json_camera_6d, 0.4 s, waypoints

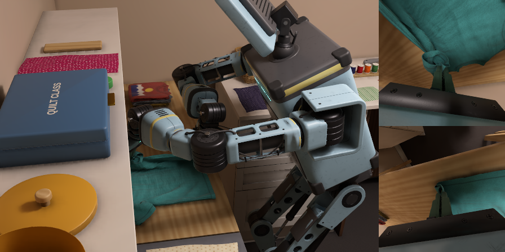R 30 99 1656, -24 69 68, 10 71 -69, 2. L -211 105 1558, -29 65 71, -58 47 -67, 3. Base. Camera 990, -1 -86 -52
{"right": {"position": [0.030, 0.099, 1.656], "rotation": [0.964, 0.099, 0.247, 0.104, 0.713, -0.693], "gripper": 0.002}, "left": {"position": [-0.211, 0.105, 1.558], "rotation": [0.761, 0.602, -0.241, -0.581, 0.469, -0.665], "gripper": 0.003}, "base": [0.000, 0.000, 0.000]}

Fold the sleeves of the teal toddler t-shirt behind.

{"right": {"position": [0.033, 0.112, 1.646], "rotation": [0.964, 0.100, 0.245, 0.086, 0.756, -0.649], "gripper": 0.001}, "left": {"position": [-0.210, 0.136, 1.542], "rotation": [0.665, 0.696, -0.273, -0.689, 0.429, -0.584], "gripper": 0.001}, "base": [0.000, 0.000, 0.000]}
